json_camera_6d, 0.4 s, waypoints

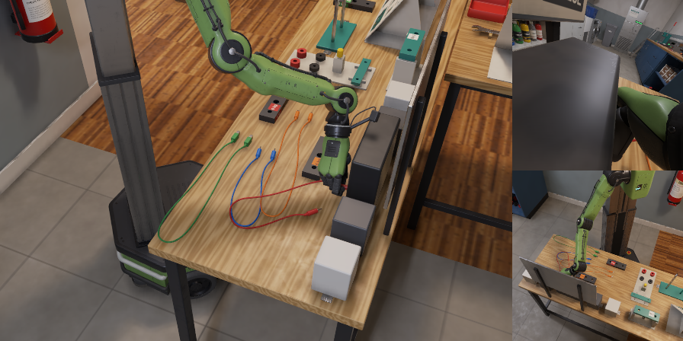R 213 48 1370, 23 74 63, -44 66 -61, 0, tips 13 36 104, 19 56 107, 6 45 62, -10 43 55. Base. Camera 1042, 0 -71 -71
{"arm": {"position": [0.213, 0.048, 1.370], "rotation": [0.868, 0.135, -0.477, -0.437, 0.663, -0.608], "gripper": 0.000, "thumb": [0.013, 0.036, 0.104], "index": [0.019, 0.056, 0.107], "middle": [0.006, 0.045, 0.062], "ring": [-0.010, 0.043, 0.055]}, "base": [0.000, 0.000, 0.000]}

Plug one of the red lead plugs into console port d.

{"arm": {"position": [0.224, 0.050, 1.367], "rotation": [0.870, 0.131, -0.476, -0.432, 0.669, -0.605], "gripper": 0.000, "thumb": [0.020, 0.055, 0.094], "index": [0.023, 0.037, 0.095], "middle": [0.006, 0.044, 0.063], "ring": [-0.010, 0.043, 0.055]}, "base": [0.000, 0.000, 0.000]}
